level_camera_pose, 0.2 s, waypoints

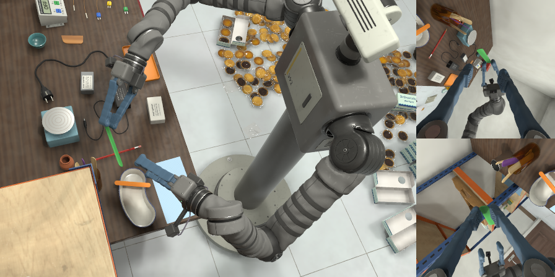R -110 1042 551, -33 46 -83, 52 82 24, 17. L 3 999 406, -71 38 59, -41 -91 9, 51. Camera 1330, 14 89 44, 99 -16 0
R473760388467546417552582524017 L501750352429538559459409509051

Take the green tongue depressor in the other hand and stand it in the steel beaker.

R473760390466539414560579512014 L492751355428547551441420490050
